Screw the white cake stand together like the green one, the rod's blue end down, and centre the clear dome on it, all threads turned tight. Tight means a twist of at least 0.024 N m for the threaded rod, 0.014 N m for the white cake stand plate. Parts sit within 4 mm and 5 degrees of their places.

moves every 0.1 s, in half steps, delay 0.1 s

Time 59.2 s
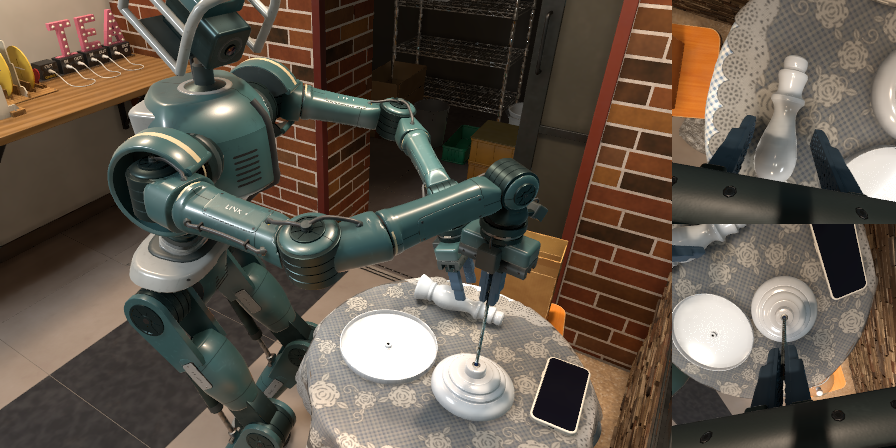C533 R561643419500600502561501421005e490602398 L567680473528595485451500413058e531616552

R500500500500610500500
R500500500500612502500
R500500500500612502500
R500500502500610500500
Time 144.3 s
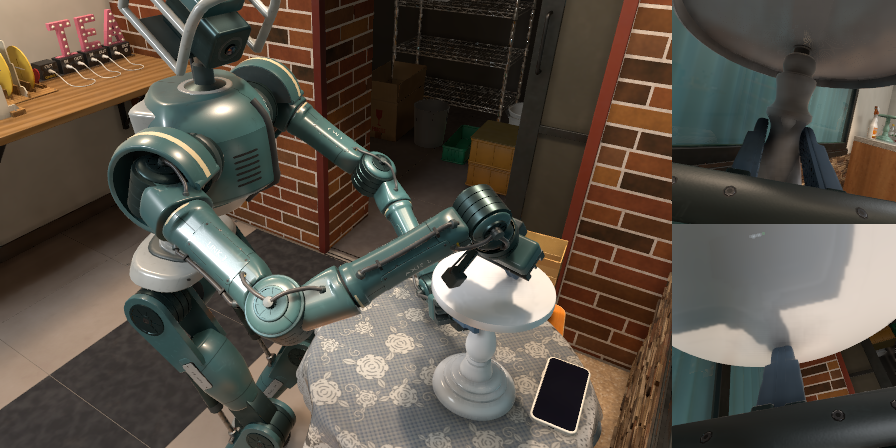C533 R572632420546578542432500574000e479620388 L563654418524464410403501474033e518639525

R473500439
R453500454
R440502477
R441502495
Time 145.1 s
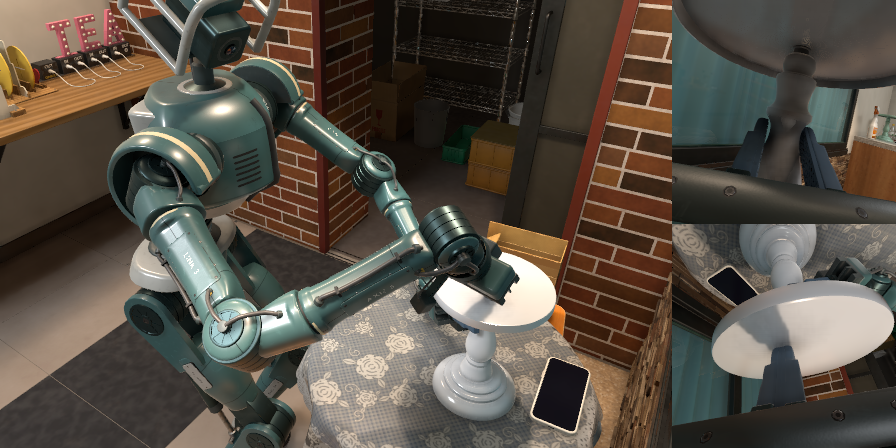C533 R559632410547578542433500574000e467623379 L563654418524464410403501474033e518639525

hold
hold
R500498500494498503540
R498496498491496507540
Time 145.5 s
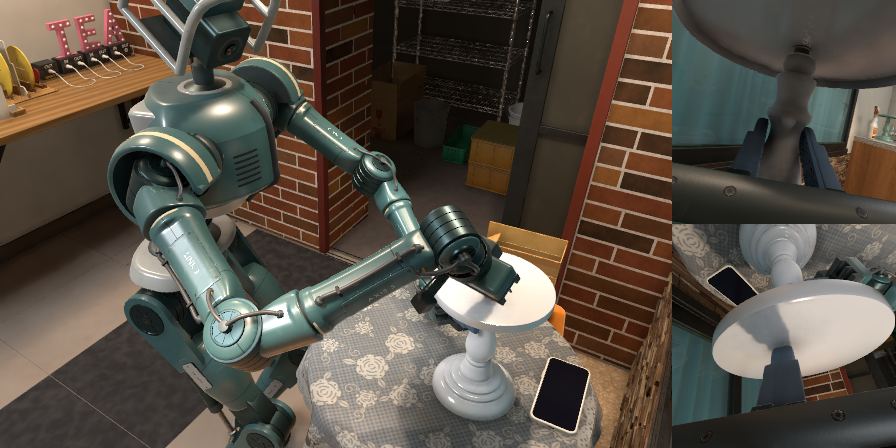C533 R559632410545579541432501574000e467622379 L563654418524464410403501474033e518639525

R498490498486492512540
R495488497480490515540
R500488502478488515540
R503490508478488517540
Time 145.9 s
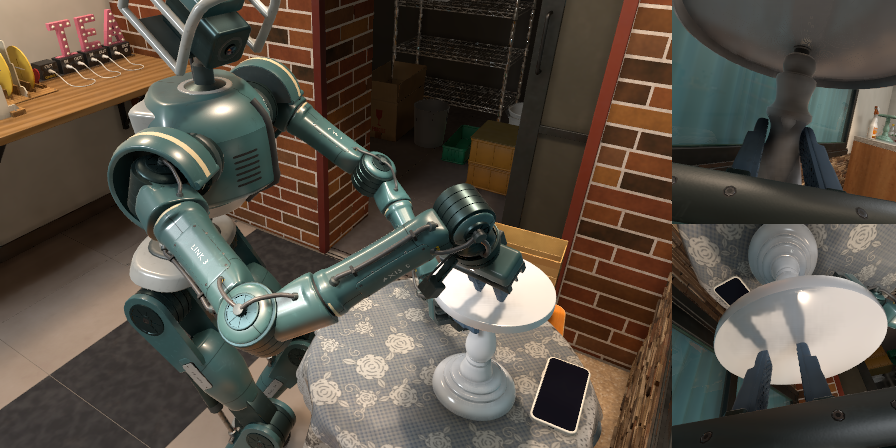C533 R558630410534588533427503568036e474616382 L563654418524464410403501474033e518639525

R507490517478488517540
R509492521478488517540
R509496519478488517540
R507502517478488517540
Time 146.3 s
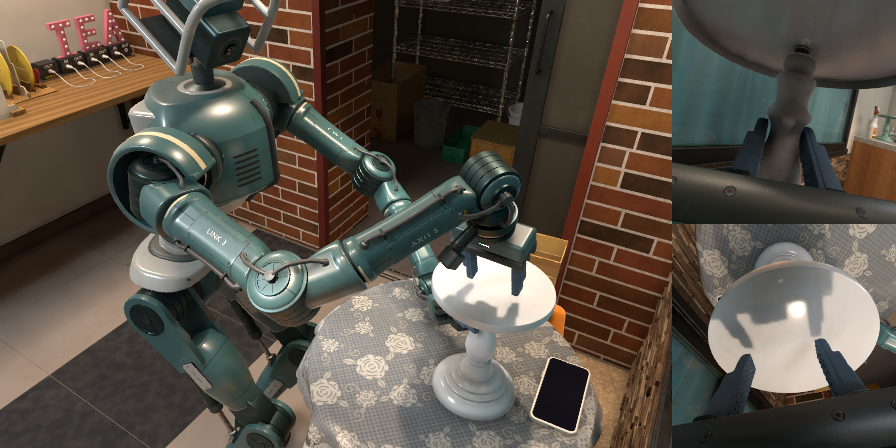C533 R560628414519596521420502561072e483608390 L563654418524464410403501474033e518639525

R506506515478488517538
R506510511478488515500
R506510511478490515500e523468533
R503512510480490515500e523468531
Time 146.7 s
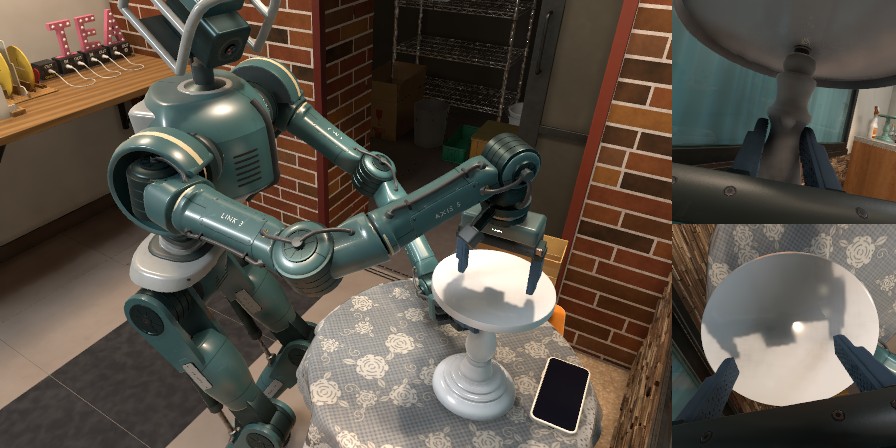C533 R561631417505600506415501553108e490602398 L563654418524464410403501474033e518639525

R503510506487494510500e511478523
R500510502495496505500e505496509
R500506500
hold
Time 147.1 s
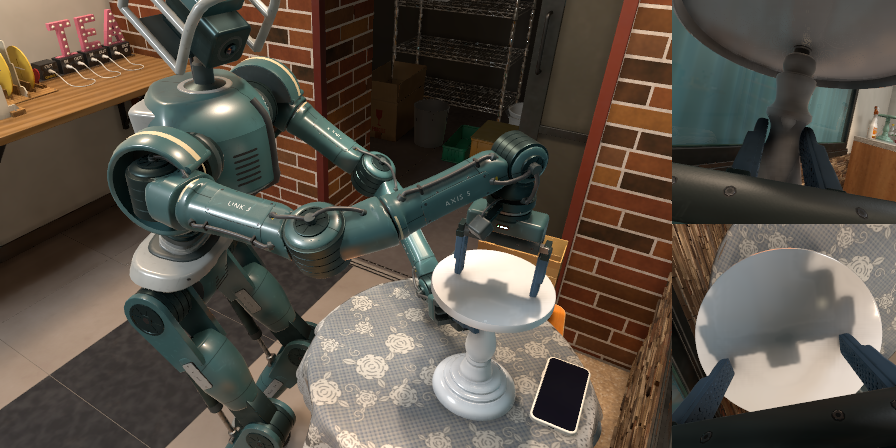C533 R561632418500600500413500550110e492600401 L563654418524464410403501474033e518639525

hold
R500502502
R499508504
R497516507
R499518504
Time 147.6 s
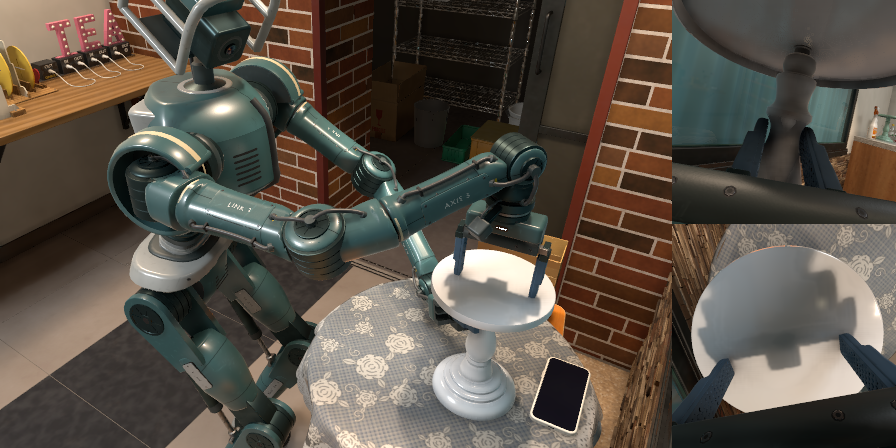C533 R561634419500600501413500550110e492601401 L563654418524464410403501474033e518639525

R500516502
R500524502
R500528502
R500534500
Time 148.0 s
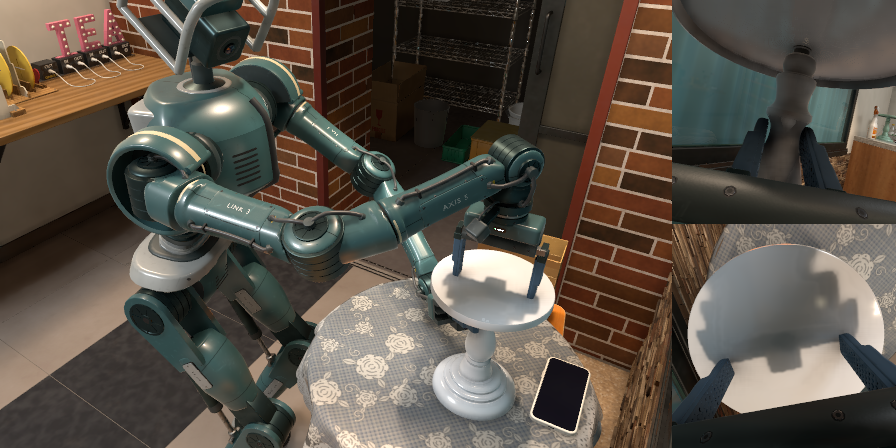C533 R561634419501600501413500550110e492601401 L563654418524464410403501474033e518639525

R500536500500506500500
R500538500500540500500
R502538500500574500500
R502538502498590500500
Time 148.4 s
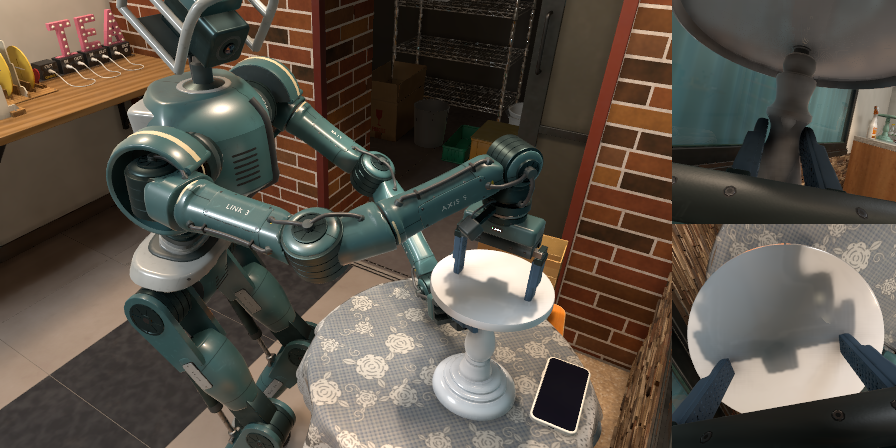C533 R561634419501600501431500572110e492602401 L563654418524464410403501474033e518639525

R502540502498592500500
R502540500500594500500
R502540500500594500500
R502540502498594500500
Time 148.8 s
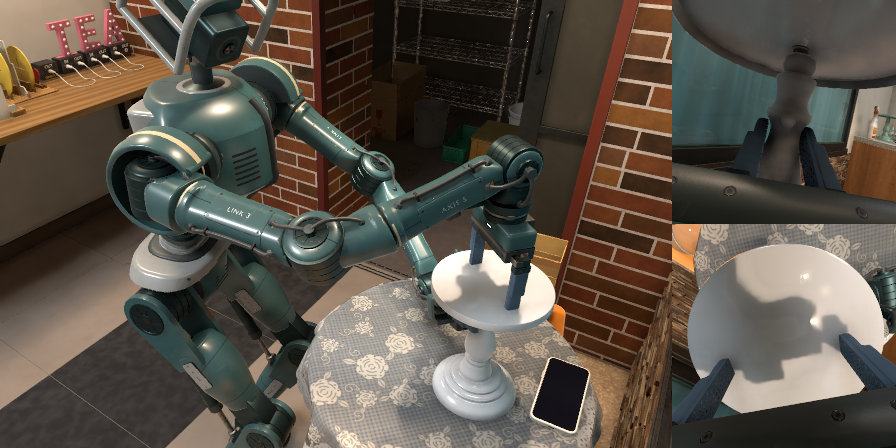C533 R561634419501600501493499600110e492604402 L563654418524464410403501474033e517639525

R502540502498586500500
R502540502500556500500
hold
hold
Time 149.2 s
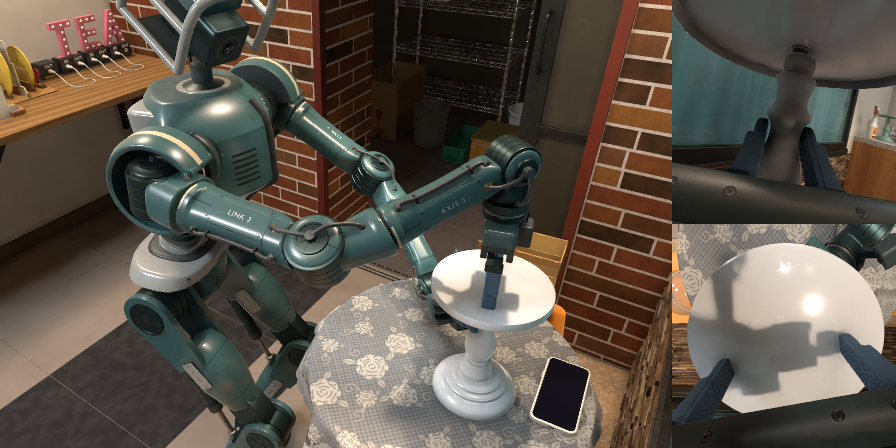C533 R561634419501600500535499594110e492606402 L563654418524464410403501474033e517639525

R504540501
hold
R504540501500506502500
R502540502500538502500
R502540502500574500500
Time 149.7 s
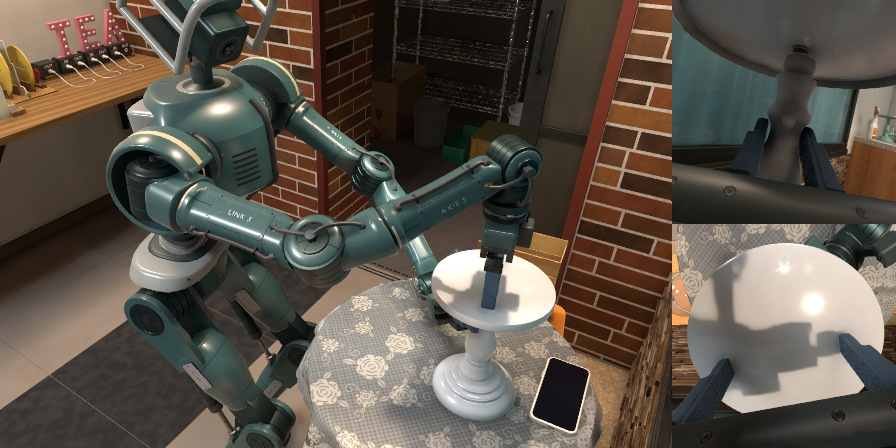C533 R561634419501600500539499592110e493606403 L563654418524464410403500474033e517639525

R504540501500590500500
R504540501500594500500
R504540501500594500500
R504540499500594500500
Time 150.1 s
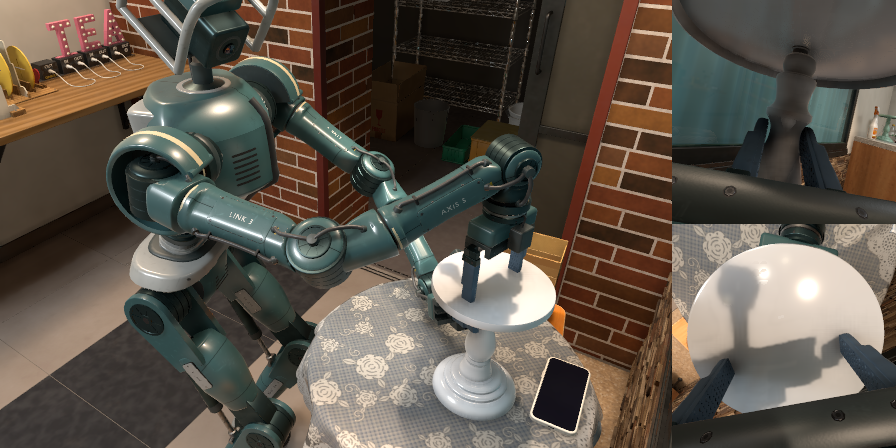C533 R561634419500600500588500548110e493608404 L563654418524464410403501474033e517639525

R506542499500594500500
R506540499500588498500
R504540499500554498500
R506540499500520500500
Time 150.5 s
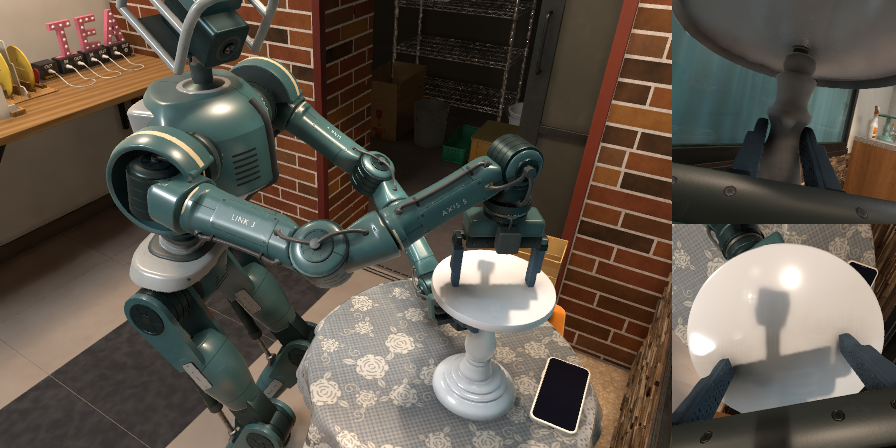C533 R560634419500600500599500486110e494610406 L563654418524464410403501474033e518639525

hold
hold
R504504499500500500500 L504502499500500500500
hold
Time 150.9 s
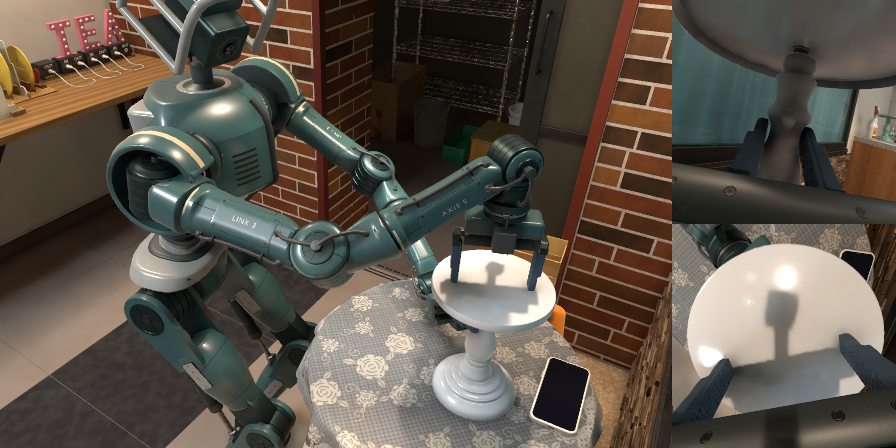C533 R561634419499600500598501482110e494610406 L563654418524464410403500474033e518639525

R502504500 L502504500
hold
hold
hold
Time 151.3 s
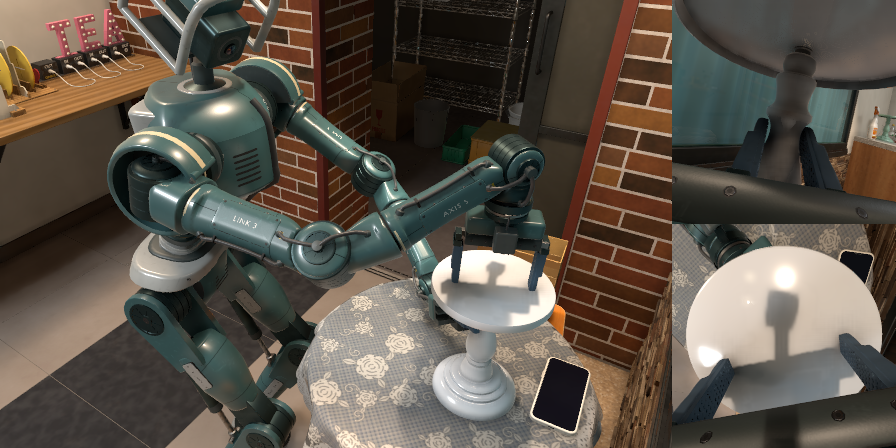C533 R561634419499600500598501482110e494610406 L563654418524464410403500474033e518639525

hold
R500502498
R500498498e499490494
R500492500e499482492
R502488500e499480494
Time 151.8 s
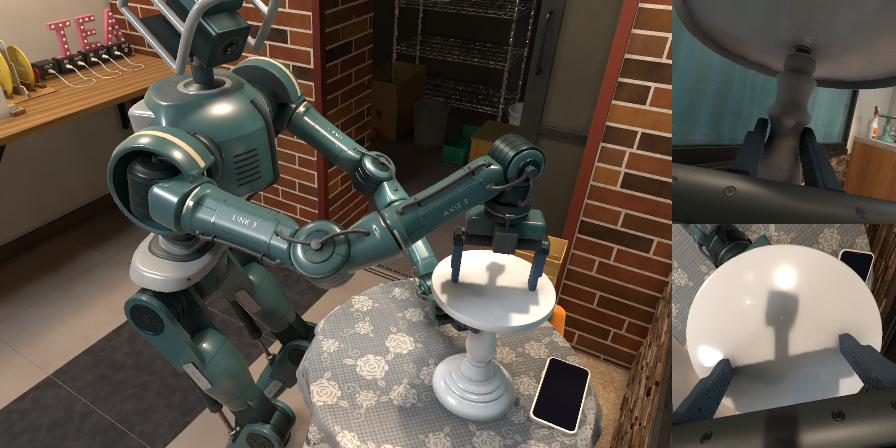C533 R561634419499600500598501482110e494608405 L563654418524464410403501474033e518639525

R502490500e502488500
R500492500500494500500e500492498
R500498500500462502500e497478490
R500500500500428502500e491460479
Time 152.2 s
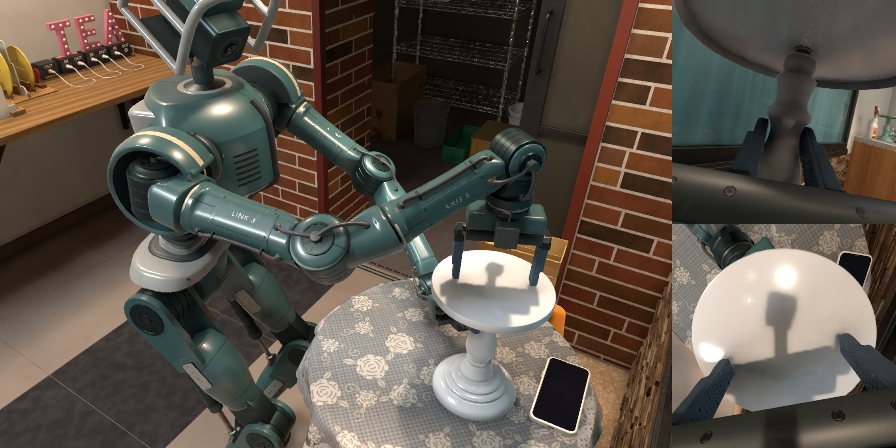C533 R561632419499600500600501495110e494604404 L563654418524464410403501474033e518639525

R500502498502414502500
R500500498502410502500e497484492
R500502500500410502500
R500500500500410500500
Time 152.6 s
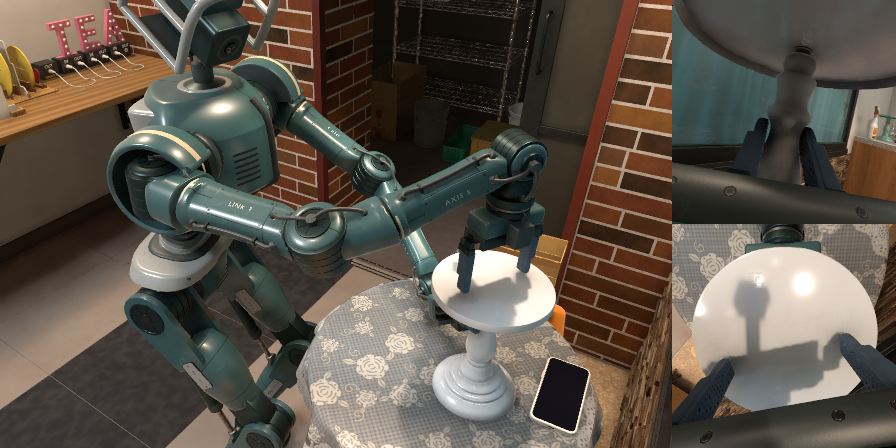C533 R561632419499600500582501557110e492600402 L563654418524464410403500474033e517638524

R500502500502410502500
R500502500502412502500
R500502502500410500500e497490496
R500500500500416500500
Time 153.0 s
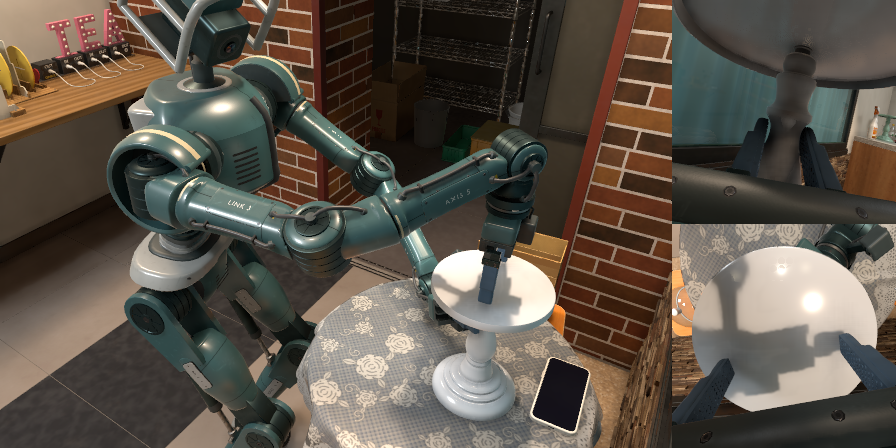C533 R561632419499600500528500596110e492599401 L563654418524464410403501474033e517639525

R502498498500448500500
hold
R500502500500498500500
hold
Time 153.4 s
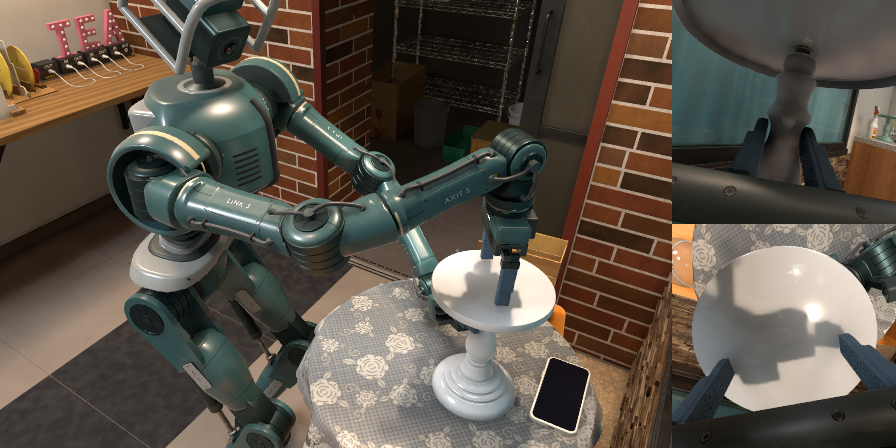C533 R561632419500600500505500600110e492598401 L563654418524464410403501474033e517639525

hold
hold
Re500488498
Re497472494
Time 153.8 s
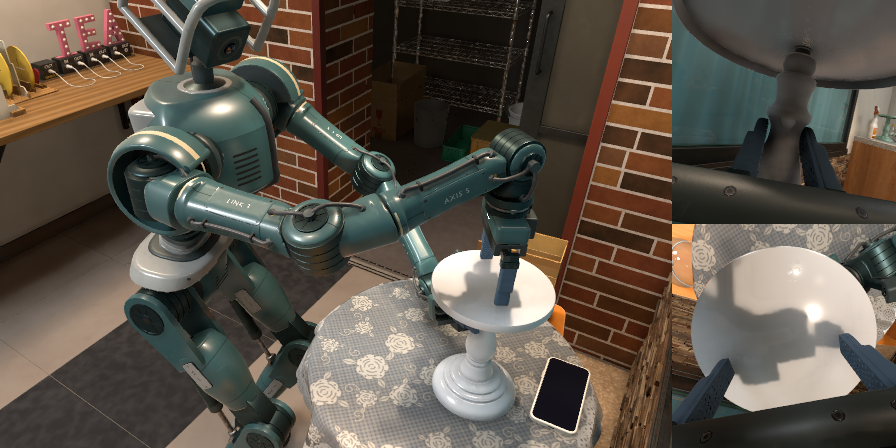C533 R561632419499600500505500600110e492598401 L563654418524464410403501474033e517639525

Re493466493
R500502500500500502500e491462497
Re494464501
R500500498e494468499
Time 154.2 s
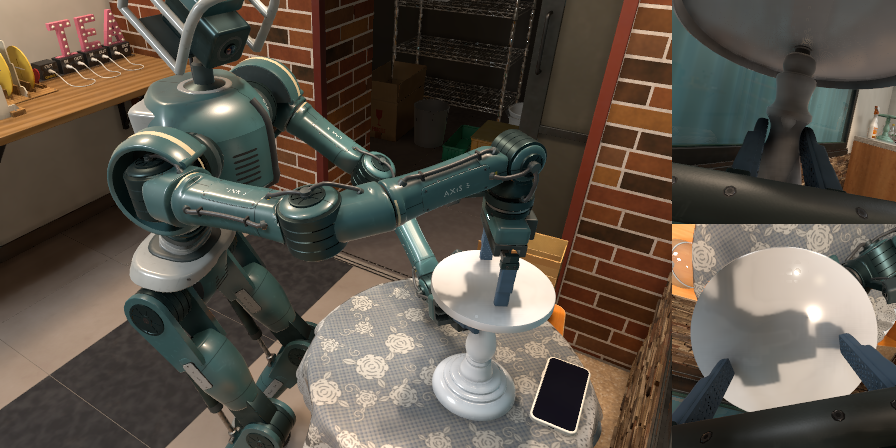C533 R561632419499600500505500600110e490590400 L563654418524464410403501474033e518639525

Re492468499
Re492470501
hold
hold
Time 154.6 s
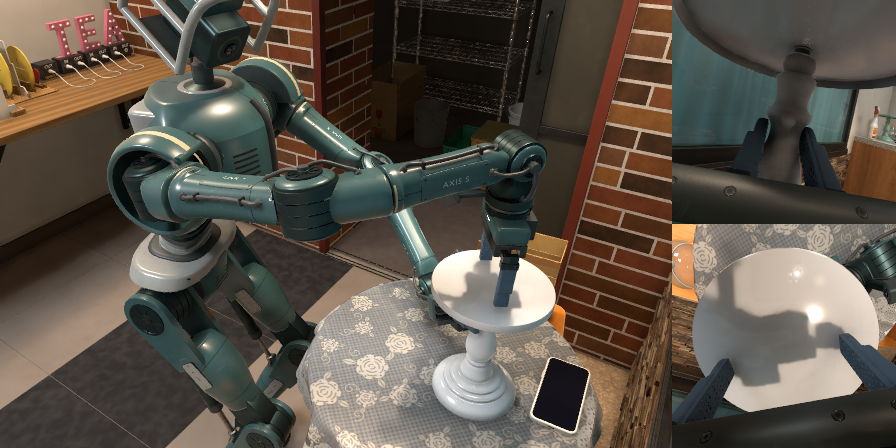C533 R561632419499600500505500600110e489584400 L563654418524464410403501474033e518639525

hold
R502508500
R502520500
R502528500
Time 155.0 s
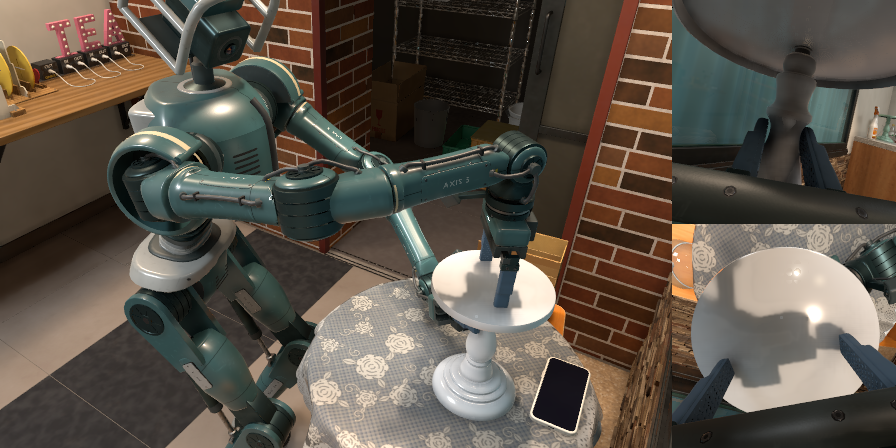C533 R561634419499600500505500600110e490585400 L563654418524464410403501474033e517639525

R502524498
R500528498
R500534498
R500536498
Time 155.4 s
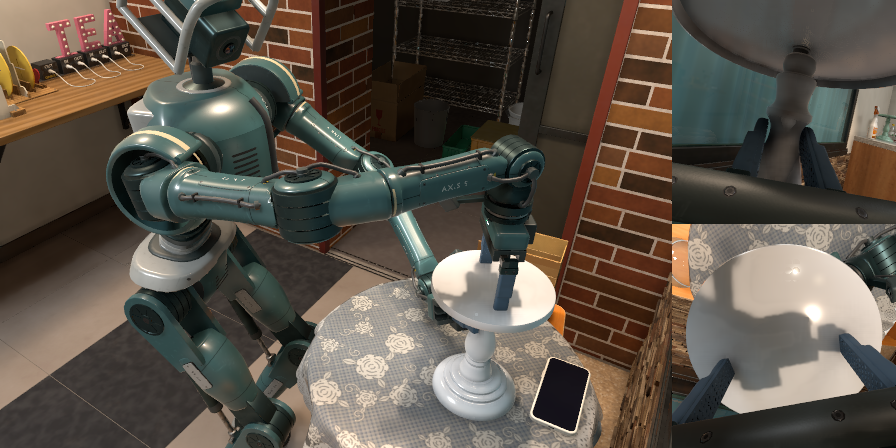C533 R561634419501600501505499600110e489586400 L563654418524464410403501474033e517639525

R500540498
R502540498499518504500
R502542498498556502500
R500542498498584502500
R500542498498594502500
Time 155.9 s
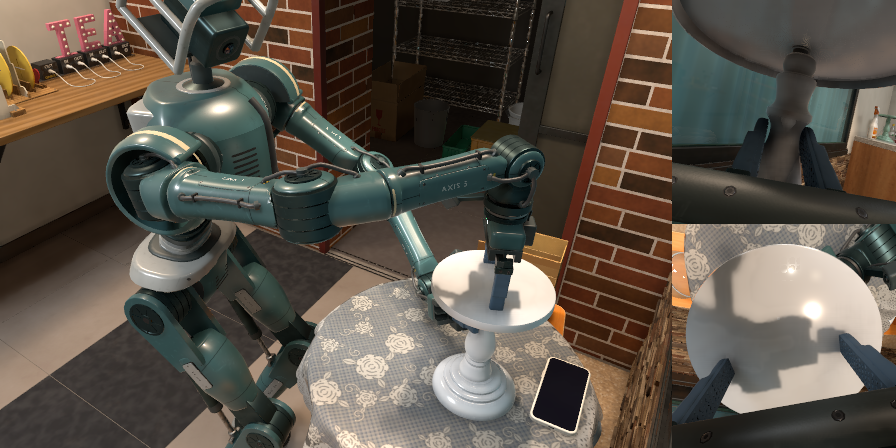C533 R561634419501600501532499595110e489586399 L563654418524464410404501474033e517639525

R500542498499578504500
R500542498499540504500
R500542498499512504500
hold
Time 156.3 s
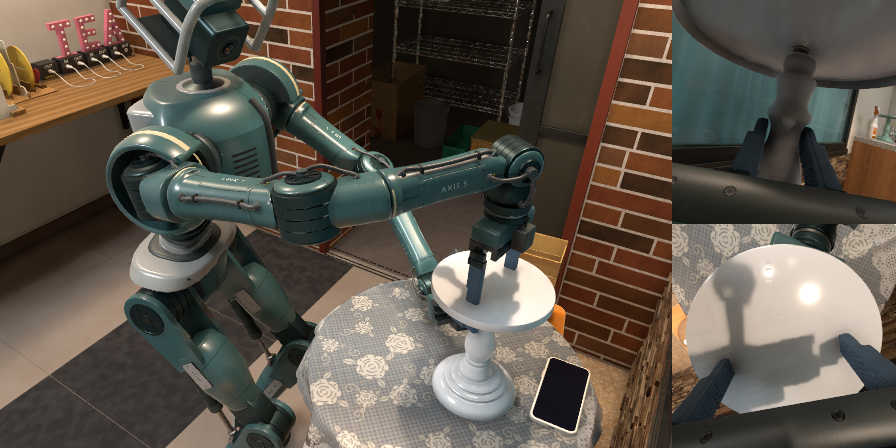C533 R561634419501600501570499572110e489586400 L563654418524464410403501474033e517639525

hold
R502542498499516504500
R500542498499554504500
R500542498498582502500
